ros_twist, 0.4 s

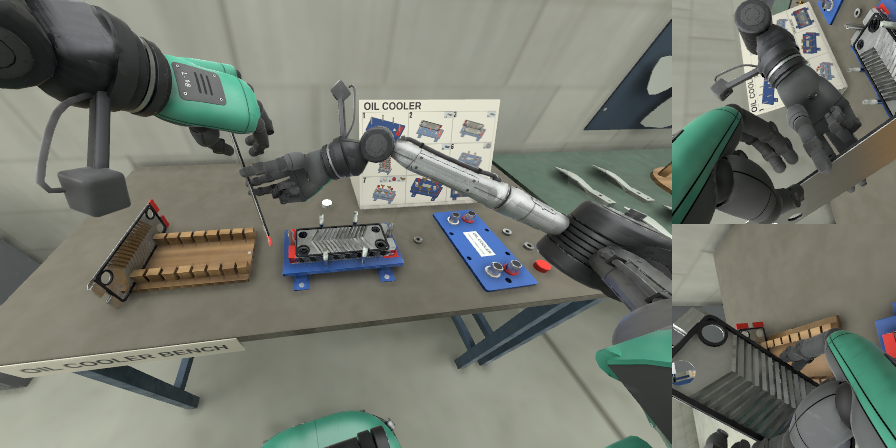R 498 36 1074, -16 99 -3, 66 9 -74, 81, tips 15 1 125, 24 98 127, 6 96 125, -10 42 56, -22 41 51. L 479 37 1143, 68 7 -73, -15 99 -4, 18, tips 15 -30 125, 24 -64 126, 6 -63 126, -10 -40 66, -21 -39 59. Base. Head -14 37. Camera 140 -21 1296, 69 -19 -70, -24 -97 3

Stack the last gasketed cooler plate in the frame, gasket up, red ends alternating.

right_twist: {linear: {x: -0.023, y: -0.143, z: -0.044}, angular: {x: -0.94, y: -0.47, z: 0.27}}
right_gripper: {position: 0.066}
right_thumb: {thumb_x: 0.000, thumb_y: 0.000, thumb_z: 0.000}
right_index: {index_x: 0.000, index_y: 0.000, index_z: 0.000}
right_middle: {middle_x: 0.000, middle_y: 0.000, middle_z: 0.000}
right_ring: {ring_x: 0.000, ring_y: 0.000, ring_z: 0.000}
right_little: {little_x: 0.000, little_y: 0.000, little_z: 0.000}
left_twist: {linear: {x: -0.031, y: 0.191, z: 0.001}, angular: {x: -0.01, y: 0.20, z: -0.07}}
left_gripper: {position: 0.017}
left_thumb: {thumb_x: 0.000, thumb_y: -0.002, thumb_z: 0.000}
left_index: {index_x: 0.000, index_y: 0.003, index_z: 0.000}
left_middle: {middle_x: 0.000, middle_y: 0.000, middle_z: 0.000}
left_ring: {ring_x: 0.000, ring_y: 0.000, ring_z: 0.000}
left_little: {little_x: 0.000, little_y: 0.000, little_z: 0.000}
cmd_vel: {linear: {x: 0.000, y: 0.000}, angular: {z: 0.000}}
head: {pan: 0.00, tilt: 0.00}
